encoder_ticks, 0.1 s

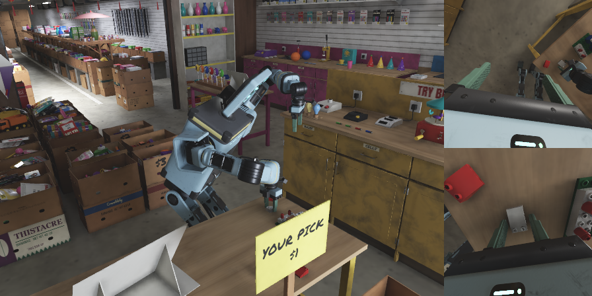R joints 123 22 -117 117 -100 66 32, 389 -75 19, 1 0 -100, 91 -42 1, 45. L joints 7 140 42 109 134 -82 45, 434 248 362, 1 0 -100, 0 -100 0, 110. Torso joints 363. Base. Camera 842 -1535 984, -41 83 -38, 90 43 -4
3448,2303,718,3385,906,2800,2409,45,2124,3644,2530,3291,3577,1116,2561,110,363,0,0,2048

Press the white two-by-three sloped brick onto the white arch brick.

3448,2303,718,3384,906,2800,2409,5,2124,3644,2530,3291,3577,1116,2561,110,363,0,0,2048
